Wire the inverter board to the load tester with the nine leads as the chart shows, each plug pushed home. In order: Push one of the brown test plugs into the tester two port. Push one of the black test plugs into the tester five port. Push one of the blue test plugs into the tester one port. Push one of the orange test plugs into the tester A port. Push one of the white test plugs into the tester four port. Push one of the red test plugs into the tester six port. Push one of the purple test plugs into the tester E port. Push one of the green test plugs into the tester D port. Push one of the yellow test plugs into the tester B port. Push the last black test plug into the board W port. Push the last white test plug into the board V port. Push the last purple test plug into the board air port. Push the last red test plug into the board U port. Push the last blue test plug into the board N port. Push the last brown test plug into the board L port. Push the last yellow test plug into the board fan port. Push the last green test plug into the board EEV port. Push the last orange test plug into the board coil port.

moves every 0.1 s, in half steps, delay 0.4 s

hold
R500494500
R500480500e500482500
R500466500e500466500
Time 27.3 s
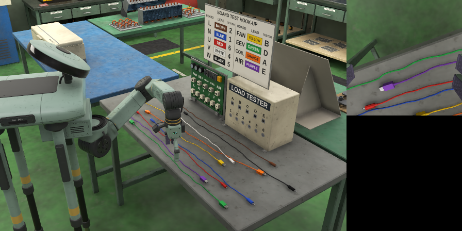C529 R500729583500600500479500598120e468693664

R500460500e500458500
R500472500e501468502
R500486500e500482500
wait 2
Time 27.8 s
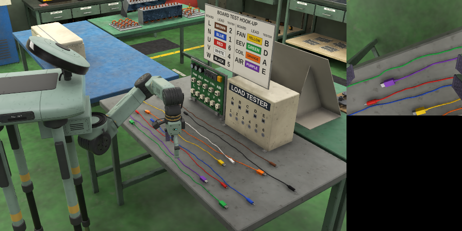C529 R500724584500600500479500598120e468689664

hold
R500498500
hold
R499500498
R496502495497500502500
R493504491493500503500e500504503
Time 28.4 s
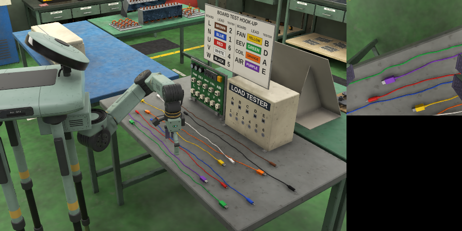C529 R500722584500600500479500598120e468685664

R488506484488500507500e496506508
R483508478485502510500e495506509
R479508473479502512500e494514512
R475504469476500514500e494518515
R470502463471498518500e493518516
R467498455467498519500e491520520
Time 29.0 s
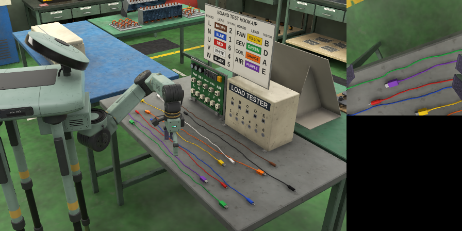C529 R498722581497600495479504598120e467685665

R464490452461496521500e488524523
R463480450458494524500e486528524
R462470446453492527500e484532525
R466460445451488529500e483532527
R472446446447484532500e481536528
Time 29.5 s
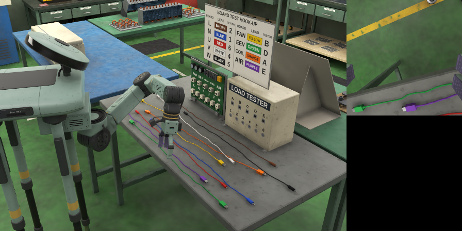C529 R491723572484595472477524594120e465689669

R478432451446480535500e480540529
R491420456443476538500e475542530
R505408465440472540500e473544530
R524400478438468542500e468550533
R541396493439464546500e468552531
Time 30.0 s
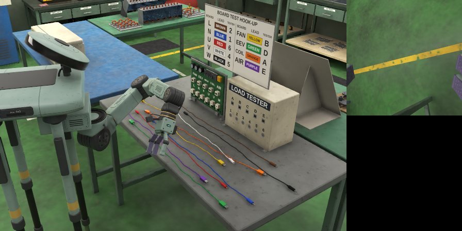C529 R482714558469569435460553575120e461696675

R556400509442460549500e464550529
R560412521448458554500e455540531
R542438517463462553500e450508524
R512474503482470548500e442468521
R495508491497472548500e434442514
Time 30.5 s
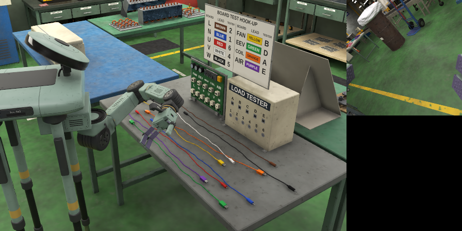C529 R484693550474522406429561534120e454707682

R494536487504470550500e432434508
R511554491505466560500e440440502
R543546496497464579500e475462497
R572516501480466593500
R584494499467472596500e550512488
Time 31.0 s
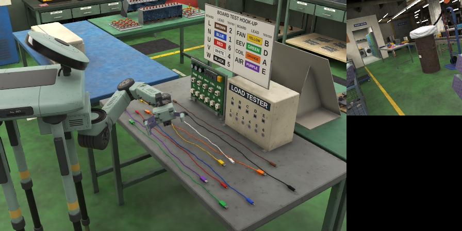C529 R493678552509487401403522488120e440703688

R587492500461474598500e559514484
R578496499460476594500e560518483
R573506498457476596500e565524476
R569518496457474596500e564526477
R562524494458474595500e564524472
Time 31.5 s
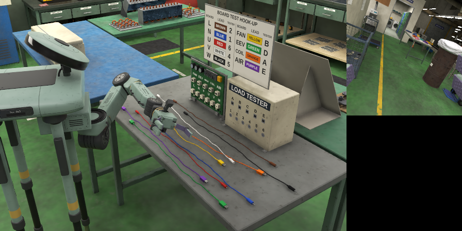C529 R503686551541496409416460464120e438697687

R553532493457472596500e563522467
R545540492458470592500e557522469
R535546490460470591500e557520465
R526550487463470588500e552516463
R517554486466466586500e551518464
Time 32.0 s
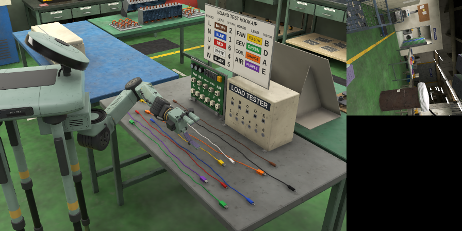C529 R524689551561509421497401486120e454702681

R507558487471466582500e548520461
R499560486474464582500e547518460
R493560485477464580500e543514461
R486558486482462576500e543516458
R481554492488462571500e537512460
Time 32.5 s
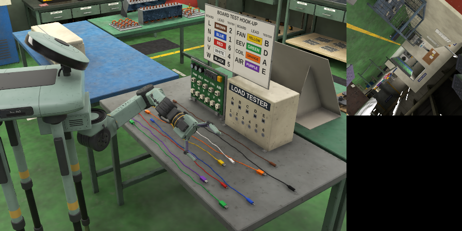C529 R533701548564534431568432529120e469708673

R483552514494456569500e528506468
R507544576505446560500e497484500
R527526640516440549500e463458534
R530508668520446535500e440444553
R518496670521450527500e433444554
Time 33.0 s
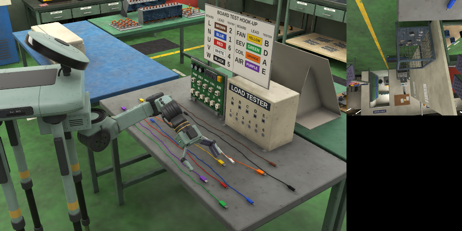C529 R531716545553560439579492560120e480713663

R505492657520456525500e435446544
R494488643517458525500e438448537
R485486632515462522500e440452530
R480486619513464520500e443458525
R474486602512468518500e450460517
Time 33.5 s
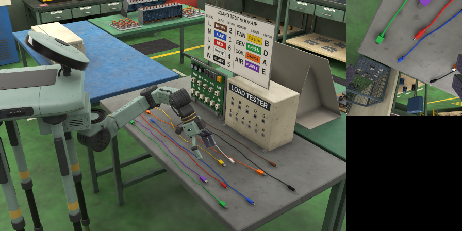C529 R533723577542586471535514592120e471705670

R473484591511472517500e453464515
R473484578508476514500e459470512
R476486566507480512500e465478510
R479488550506484511500e471478505
R481490541505486509500e477482503
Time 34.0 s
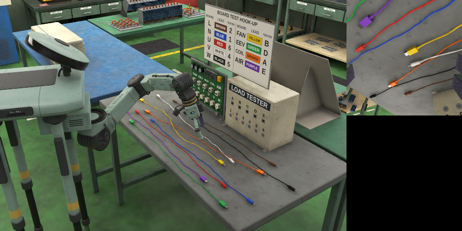C529 R529720609530595493500507600120e456694678

R485492530502490506500e481486502
R491494517501494504500
hold
hold
hold
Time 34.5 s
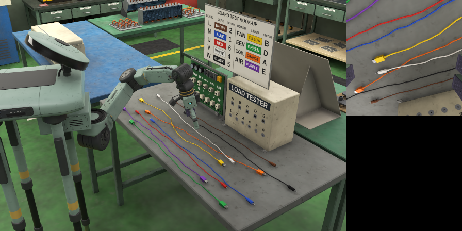C529 R522716625521598503482501598120e447688680

B501499502
B503494506
B507487512
B512480519
B516475526
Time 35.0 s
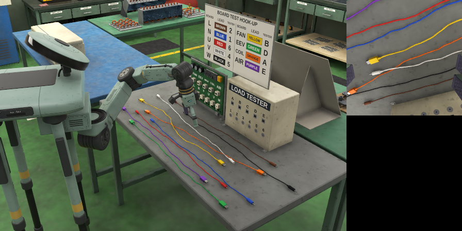C529 R521715627519598504479500598120e445687680

B519470532
B521466535
B524462539
B526459542
B526459542
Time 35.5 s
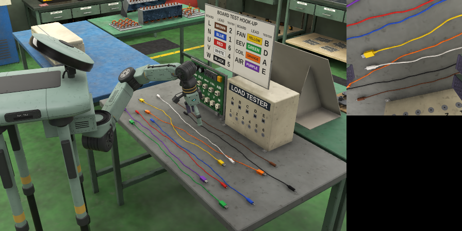C529 R525715630518598505474500597120e447687678

B526460542
B526460542
B524462539
B522465535
B519470531
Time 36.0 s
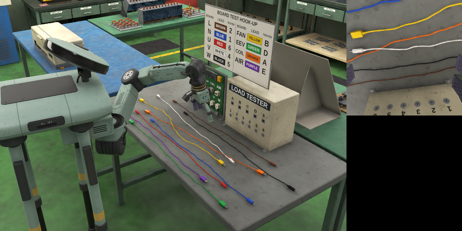C529 R536715638517598507460500591120e450687674

R498500501 B515475526
B511481520
B508487514
B504494507
hold
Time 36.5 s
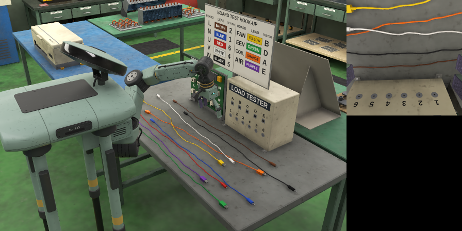C529 R544715646516598510448500585120e455687671

hold
hold
hold
R512506490500500500460
R528512478500502500460
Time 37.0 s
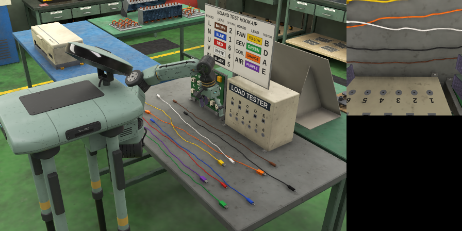C529 R545715649516598510445500583120e456687670

R547520463500514500460
R562526453500528500460
R576534444500542500460e575518494
R583538441500552500460e581522489
R587540438499558498460e586528485
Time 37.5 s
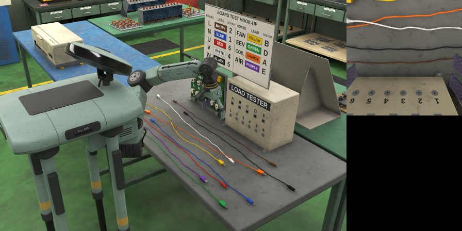C529 R549717646516598510446500584112e459687670

R591540438500560497460
R595540437500562497460
R598540437500562497468
R597540438499560498500e593530456
R595540439499560498500e590526449
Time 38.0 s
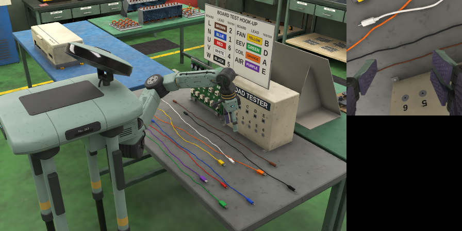C529 R570726631518598502486500599067e479692668

R593538441500560497500e583524444
R586540447500560497500
R574540458500560497500
R559542471500558497500
R537536486500550497500
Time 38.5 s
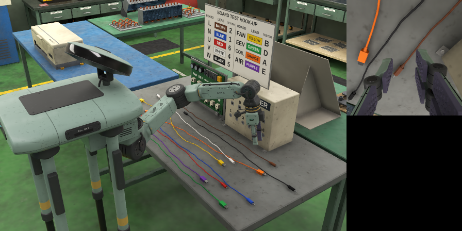C529 R595737615516598492540501592030e504701658

R519530498500538497500
R507516502500520497500
hold
R500500500500500500500
hold
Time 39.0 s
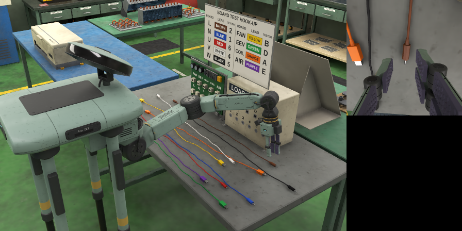C529 R611747607511598485579501561030e521708645

hold
R500514503500500500492
R500532503500498500500e498512507
R500544503e495514509
R498542501
R498534501
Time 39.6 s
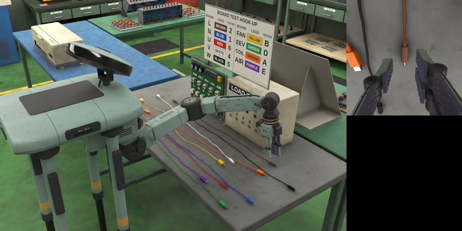C529 R611748608511598484582500557030e521710644

R500526500500500500478
R500514500
R500506500
hold
hold
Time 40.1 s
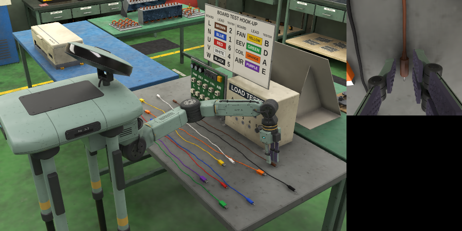C529 R611757608511598484582500558022e520714646

R500500500
hold
hold
hold
hold
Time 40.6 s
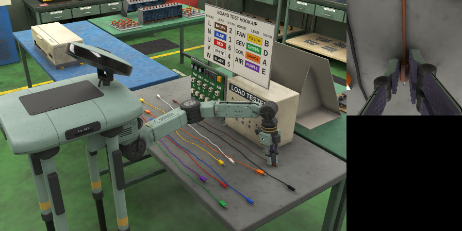C529 R611759608511598484582500558012e520715646

R500484500
R497462502500498500500
R486438514502488499500
R469428532500476500500e470462527
R445436559500462500500e442462552
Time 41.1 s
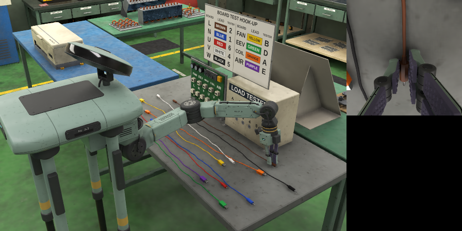C529 R611759608511598484582500558012e520715646

R427456579500454500500e423474567
R418474589498450501500e407486572
R417482592498448501500e408490564
R417488592500448503500e404492556
R417486592500448503500e405490548
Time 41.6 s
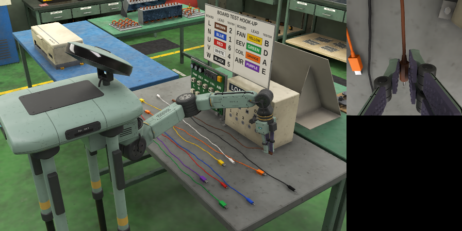C529 R607746613513598486574500567012e514708652

R419486591498448501500e406490539
R418488593498448501500e408488532
R421488594500448503500e406490527
R427488592500448503500e420490518
R448498592501448502500e438494512
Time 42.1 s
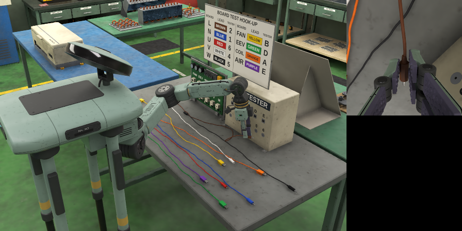C529 R583739638519598494532500595012e489705668

R471508592500448500500e464496506
R505520573500448500500e500498500
R530524547501450502500e531494493
R538522526501458502500
R534514514502468499500
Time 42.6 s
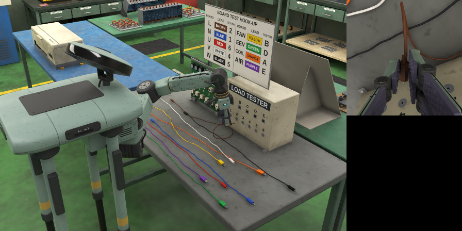C529 R564737659519598502490500599012e466702674

R519508505502482499500
hold
hold
hold
hold
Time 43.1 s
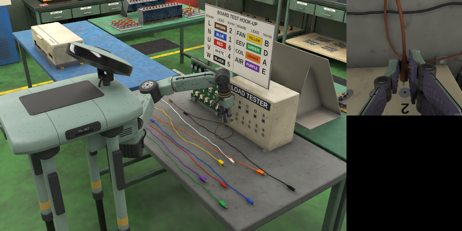C529 R568742674516598510447500585012e471702673

hold
hold
R505500503499498498500
R511500507499496498500
R515500509
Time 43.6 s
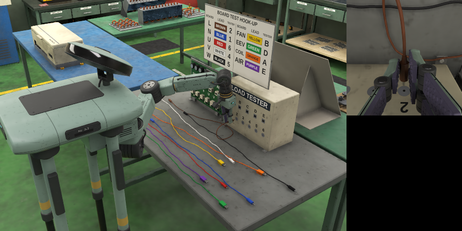C529 R569742674516598511445500583012e472702673

R513500507
R513500510502500499500
R513500510
R517500512503500498500
R520500512505500496500
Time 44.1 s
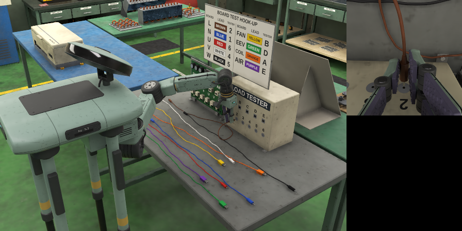C529 R571742675516598510444501583012e473702672

R516500510
hold
R502500503500500497500
R497500500499500498500
hold
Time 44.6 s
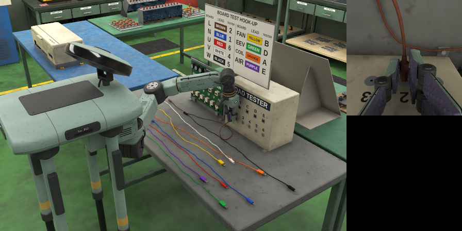C529 R574742677516598511444500583012e476702672

hold
R500500500500498503510
hold
R500500500500500500500
hold
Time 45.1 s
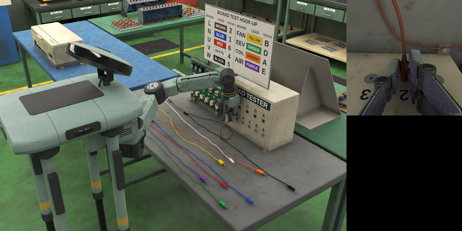C529 R574742677517598511444500583012e476703672

hold
hold
hold
hold
R488490492500500500508e487486500
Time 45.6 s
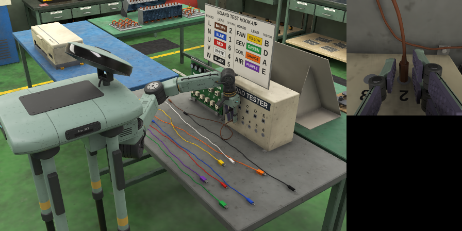C529 R574742677516598511444500583022e477703672

R475478479500502500500
R467464452500510500500
R471462426500520500500
R495474401500530500500e506486495
R524492389498538501500e537492488
R546504384498544501500e560500483
R552508386498544501500e574506477
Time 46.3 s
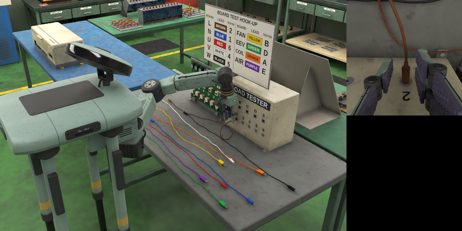C529 R570738673517598511446500584030e473700672

R557510385500544500500e577506472
R557510388500542500500e576506467
R557510388500544500500e581508461
R555508389500542500500e580510456
R558508387499544498500e578506450
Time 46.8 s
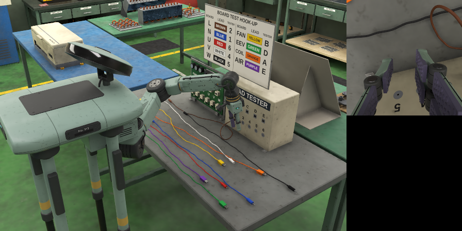C529 R577735645519598504477500597030e482698669

R558508390499542498500e577506443
R559510388499542498500e577506436
R561510390500542500500
R561508387500544500500
R561510390500542497500e569508414
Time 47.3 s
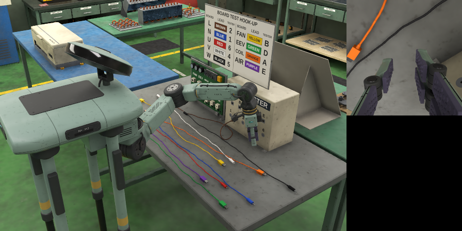C529 R592738615519598497516500599030e504700658

R560512393500542497500e563506409
R557512401499542498500e557510405
R548518416499542498500e547512414
R540524435500542497500
R528528462500536497500
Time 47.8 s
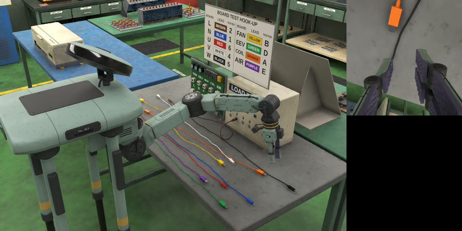C529 R609740586515598490553500585030e525702637

R516528485499526498500
R507518499499514498500
hold
hold
hold
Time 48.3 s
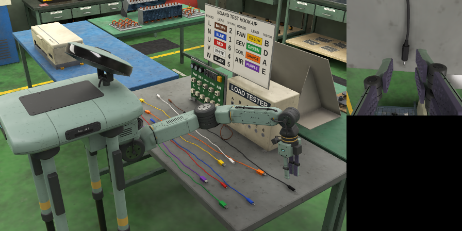C529 R621745566511598485581500559030e536706616

R501516502500498500492
R500534503
R500544503
R500544500
R500536500
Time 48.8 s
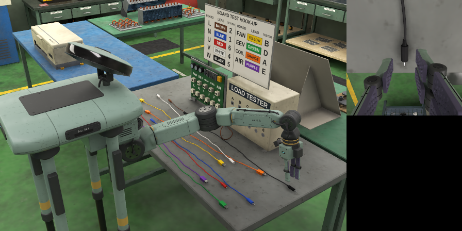C529 R622748566511598484584500554030e537707616

R500526500500500500478
R498514501
hold
R500502500
hold
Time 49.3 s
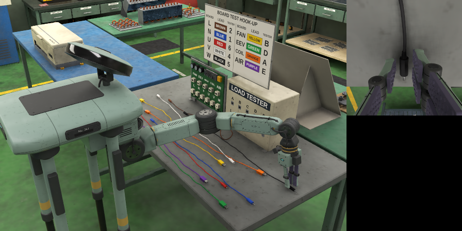C529 R622757566511598484584500555022e537713618

hold
R500482500e497484500
R498460504500498500500e496474501
R486436521502488499500e488462517
R471426544500476500500e477462544
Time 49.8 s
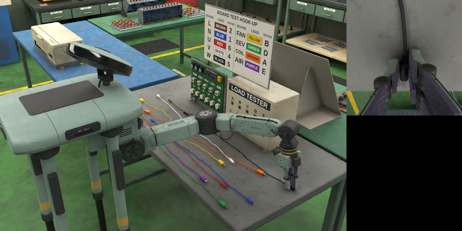C529 R622759566511598484584500555012e537714618

R452436574500462500500e458466579
R438458596498452501500e443476599
R431476606500448503500e430482605
R429482610500446503500e428488596
R431486609500446503500e422486588
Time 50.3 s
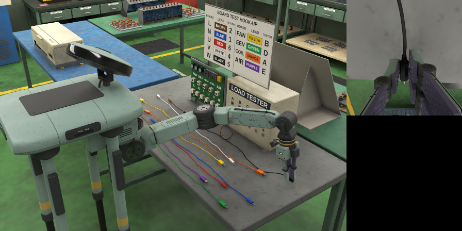C529 R619748570513598485578499562012e534707623

R431488609500446503500e417484579
R433486608500446503500e415484570
R434486609498446501500e415486563
R438486608498446501500
R442490610500446503500
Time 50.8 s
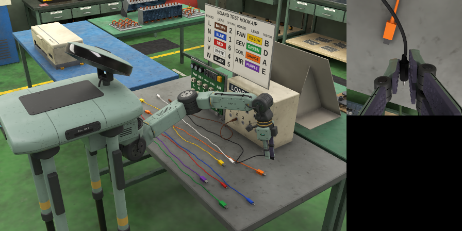C529 R601740597518598492543499590012e516702648

R460496607501448502500e438492532
R481506605501446502500e455492521
R512518580500446500500e493496503
R535526554500448500500e521500491
R541522529501458502500e535500483
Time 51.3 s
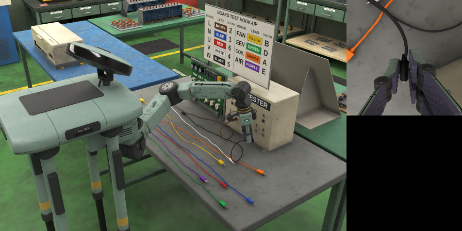C529 R585737622520598499500501600012e494699664

R532516515502468499500e529498485
R518508506502482499500
hold
hold
hold
